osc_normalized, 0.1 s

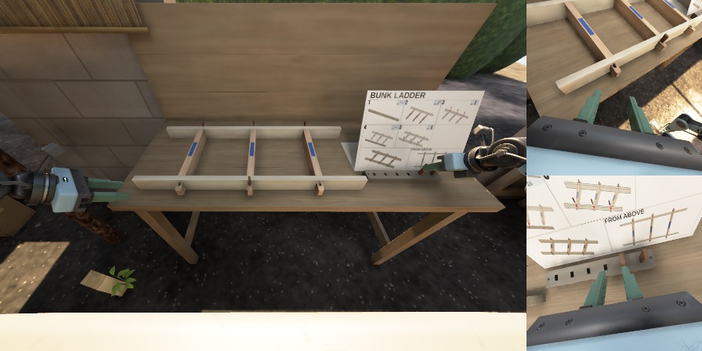R 608 -587 96, 57 0 -82, 0 -100 0, 28. L 476 394 144, 49 -51 -71, -71 -70 1, 46. Base. Head 0 48. Camera 184 0 530, 67 0 -74, 0 -100 0

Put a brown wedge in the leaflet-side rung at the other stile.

[0.001, -0.034, -0.003, 0.000, 0.000, 0.000, 0.49, 0.000, 0.000, 0.000, 0.000, 0.000, 0.000, 0.17, 0.000, 0.000, 0.000, 0.000, 0.000]
